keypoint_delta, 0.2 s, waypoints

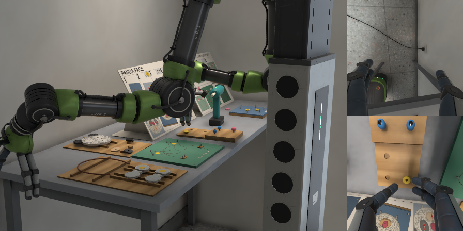R 53 434 1793, 2 100 7, -26 7 -96, 28, tips 0 -23 145, 12 22 146, -12 22 146. L -405 429 1102, -17 99 -3, -81 -12 57, 126, tips 0 75 145, 12 -74 147, -12 -74 147. Base. Camera 495, 0 23 97, 100 0 0

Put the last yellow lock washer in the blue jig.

R498513500t500500500i500501500m500500500 L500500500500500500500500500 B500500500
